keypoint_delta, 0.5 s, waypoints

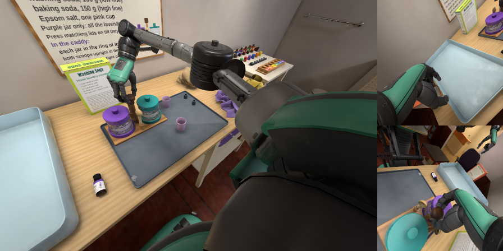R -208 331 441, 1 100 0, -35 0 -94, 32, tips 15 21 125, 24 68 126, 6 69 126, -10 40 66, -21 39 59. L -523 196 -77, 2 100 0, 45 -1 -89, 29, tips 15 -17 124, 15 -78 125, 6 -44 74, -10 -40 66, -22 -39 59. Base. Head -42 42. Camera 494, 6 73 68, 100 -8 0

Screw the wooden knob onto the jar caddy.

R499501501517499459489500538t502518495i499491498m500492497r500500495l501502495 L500500500498500504502500496t500500500i500500500m500500500r500500500l500500500 B500500500
